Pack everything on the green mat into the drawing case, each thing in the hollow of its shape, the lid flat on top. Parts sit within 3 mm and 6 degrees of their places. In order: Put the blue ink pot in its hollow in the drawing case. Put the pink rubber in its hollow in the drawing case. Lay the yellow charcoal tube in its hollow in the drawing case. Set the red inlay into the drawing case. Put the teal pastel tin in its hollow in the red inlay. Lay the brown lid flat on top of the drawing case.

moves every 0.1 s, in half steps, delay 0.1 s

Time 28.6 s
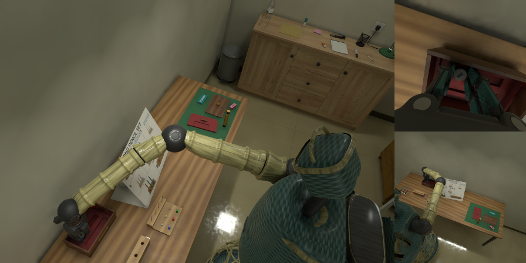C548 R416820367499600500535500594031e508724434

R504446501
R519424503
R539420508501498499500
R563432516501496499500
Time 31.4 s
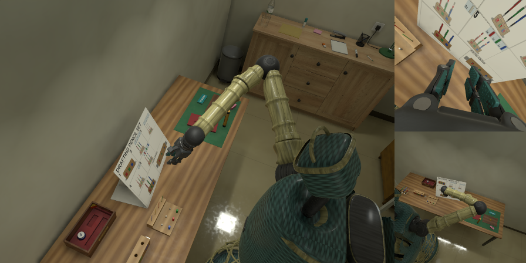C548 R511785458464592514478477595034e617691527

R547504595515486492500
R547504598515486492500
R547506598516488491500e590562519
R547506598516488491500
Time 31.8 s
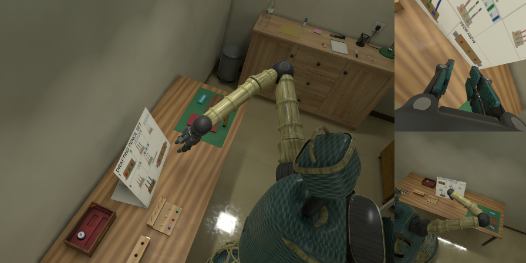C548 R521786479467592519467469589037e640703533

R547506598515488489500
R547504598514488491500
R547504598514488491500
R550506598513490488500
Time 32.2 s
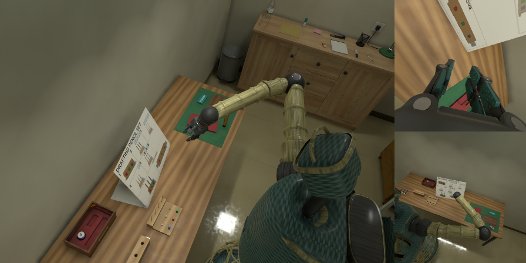C548 R532787500470592525456463582037e661723534

R550506598513490488500
R548506596513490485500
R550506598513492482500
R551508596513494479500
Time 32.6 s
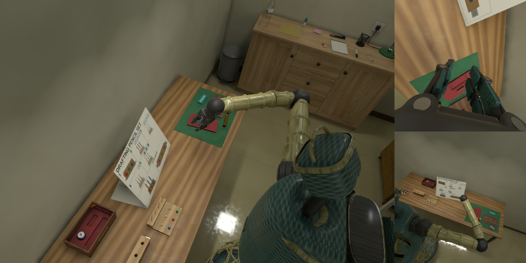C548 R543789522476592530445461574037e674746531

R551506596512496481500
R552506595510496480500
R555506595510494480503
R555506595510494482500
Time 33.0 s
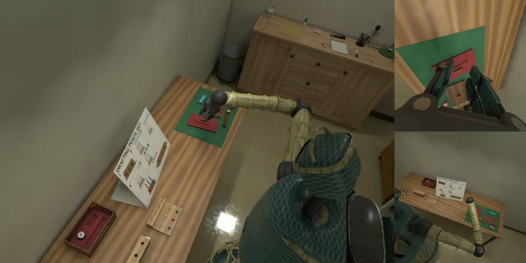C548 R554791542488593536436465569037e681757527

R556508593509494487500
R559510590508494488500
R563510588508494488500
R564512587508494491500
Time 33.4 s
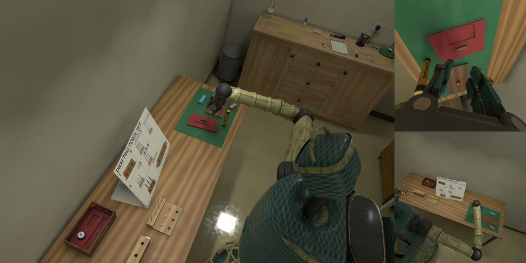C548 R567793562494591540429467563040e688767522

R567514584508492494500e534544471
R571518579508492494500e534548468
R572520575507492495500
R575524569505492497500
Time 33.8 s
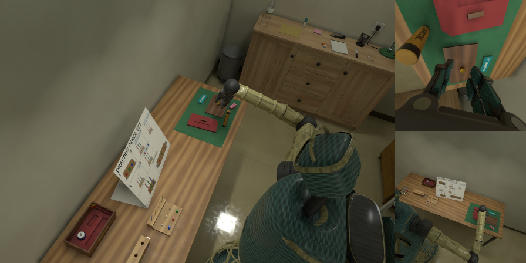C548 R582797581495590544424468557040e696777515

R580526563506494500500
R581530556506494500500
R575532548e533534463
R556528531
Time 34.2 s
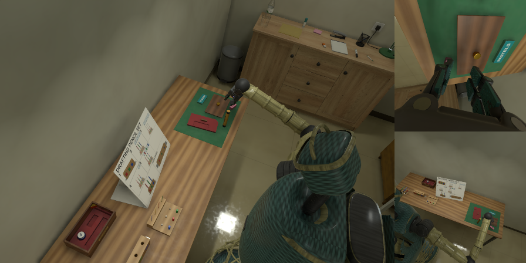C548 R599805595492589546421467552040e704785507

R533522514
R514510502
hold
hold
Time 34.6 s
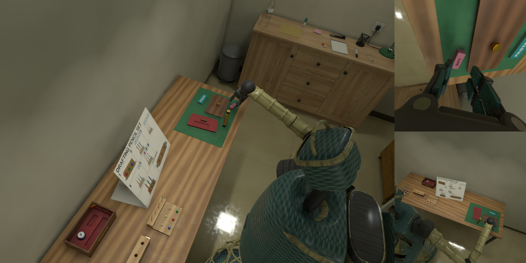C548 R606810599493589546421467552040e706786504

hold
R497496495
hold
R498500496500498500500
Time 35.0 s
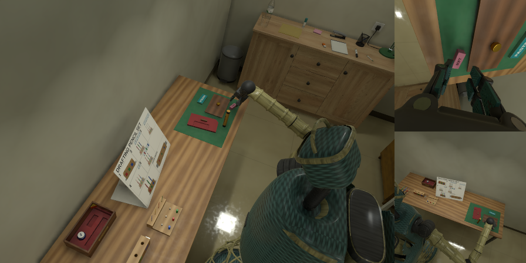C548 R606809599493588546421467552040e706786504

hold
hold
hold
hold
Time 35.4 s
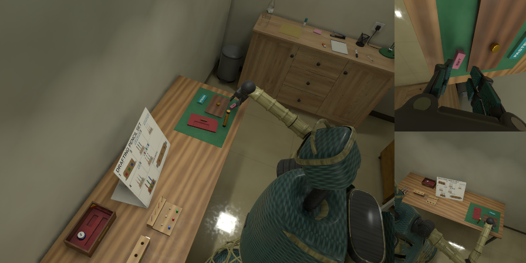C548 R606809598493588546421467551040e706786504

hold
hold
hold
hold
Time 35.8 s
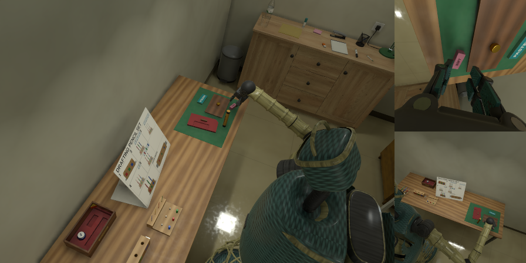C548 R605809598493588546421467551040e706786504

hold
R500504500
hold
hold
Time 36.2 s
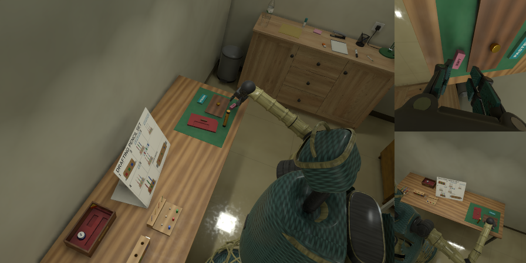C548 R605809598492588546421467551040e706786504

hold
R499506501491502498500
R499514504481504497500
R496518507474504496500
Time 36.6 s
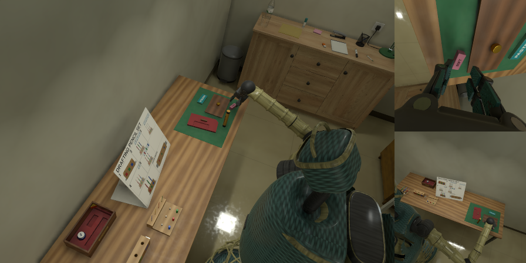C548 R605810599494590542421470553040e704784507

R498522509469504496500
R498522509467504498500
R496522507469504496500e461474535
R496524507467504495500
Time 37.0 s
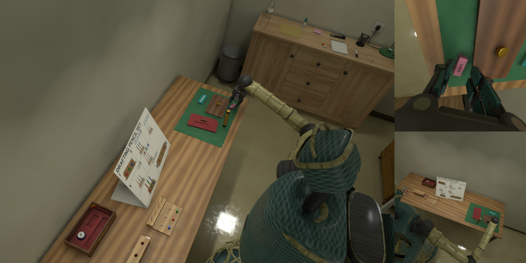C548 R605815601497598520422485561040e697778514

R495524506470504495500
R497524503480504498500
R500522497490502499500
R500512492
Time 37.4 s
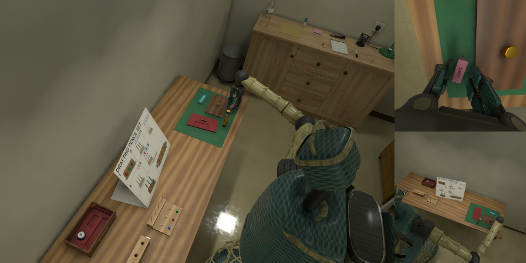C548 R605822604500600501424500565040e692773518

R497500492
hold
R497500492499500499472
hold
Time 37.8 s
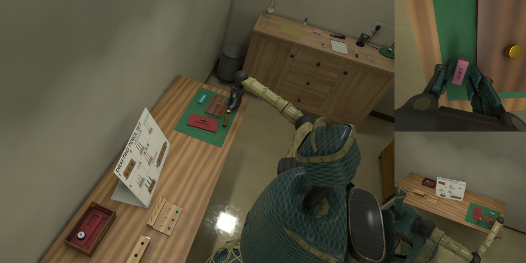C548 R605822604500600500424500565040e692773518

hold
hold
hold
hold
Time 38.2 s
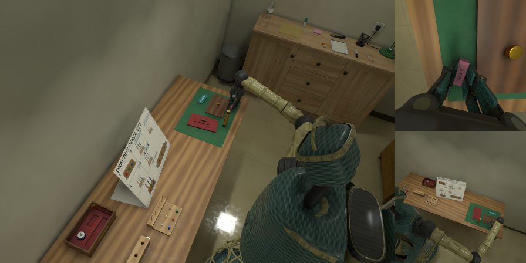C548 R605822603501600500424501565020e692773518

hold
hold
R497498492
R495498490
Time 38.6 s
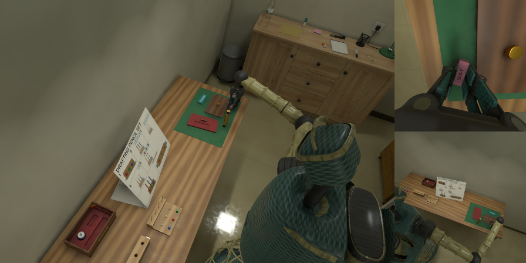C548 R605822603501600500424501565020e693774518

R497500492500500500500
hold
hold
hold
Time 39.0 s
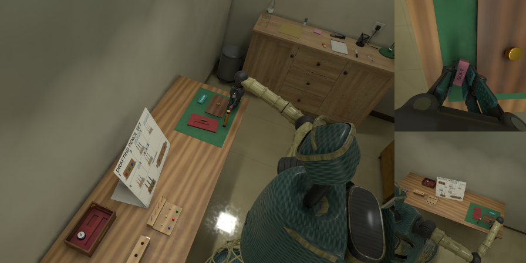C548 R605822603501600500424500565020e693774518

R488480487
R474460475
R451458453500498500500
R431468433503498500500
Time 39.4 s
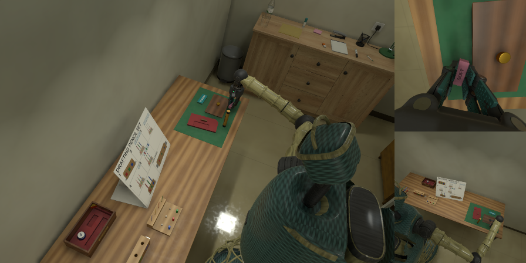C548 R599816598500600500424500565020e692772519

R423476424504496501500e484464518
R423482421504496504500e484462518
R423484418506498505500e487478512
R426486418509498505500e486488509
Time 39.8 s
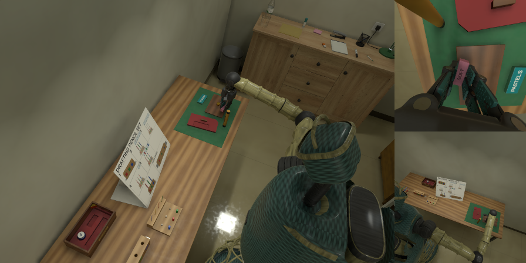C548 R583811581499600506423495563020e690766521

R429490418510496506500e488492508
R431490415512496508500e493496505
R436490413513496509500e495500503
R437488414513496512500
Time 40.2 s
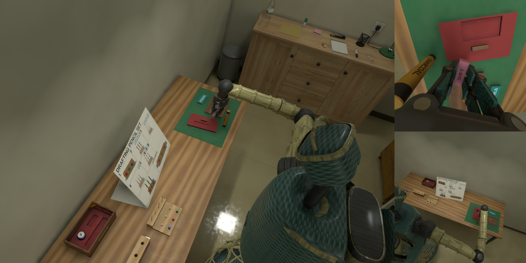C548 R568808562494598516422485560020e687763524

R440490414513494512500
R441490413512494513500
R444492413509496514500
R445490414509496514500
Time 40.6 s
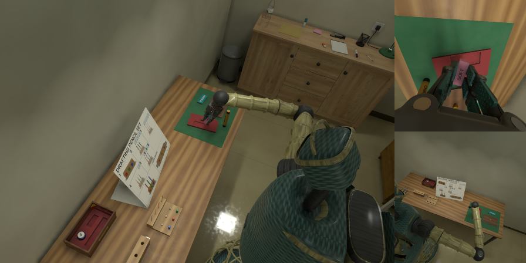C548 R555805542484595526422472555020e683758526

R447490415508494512500
R450492415503494511500
R451494416499494510500
R451494416496494510500
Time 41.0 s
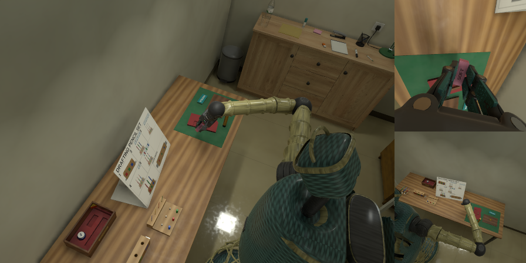C548 R543801521476592531422463550020e675745531

R451494414493494507500
R449490407492494506500e422384516
R448486402492492503500e407378508
R447482400492492503500
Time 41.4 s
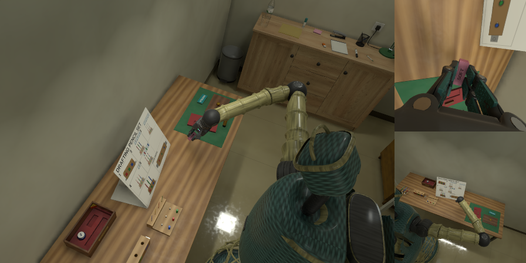C548 R533800502471592525422462549020e656720534

R446484398493494505500
R446484401493494505500
R449488404492492503500
R452488409490492505500
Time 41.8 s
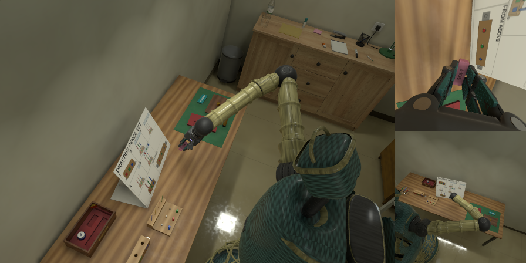C548 R521797480468592520420462547020e633700532

R451488408490494505500e407456478
R449486401492494503500e402460474
R449486398493492505500e402458469
R452486401493492505500e405464466
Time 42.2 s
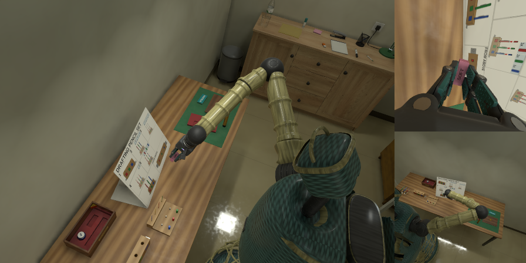C548 R510794459464592514419462545020e611690526

R452488404492494503500e406472464
R453488402490494502500e407474457
R453486399492494500500e410474454
R454486398493494496500e408476450
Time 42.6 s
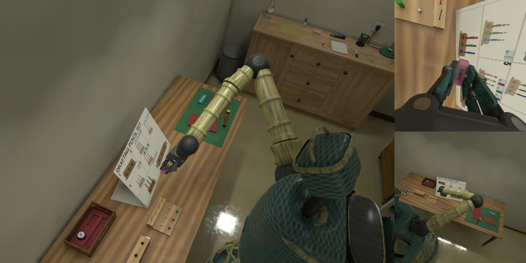C548 R500791438463593507418464544020e590683516

R455488401491494492500
R453490402492494488500
R450490402494494486500
R449490404495496485500
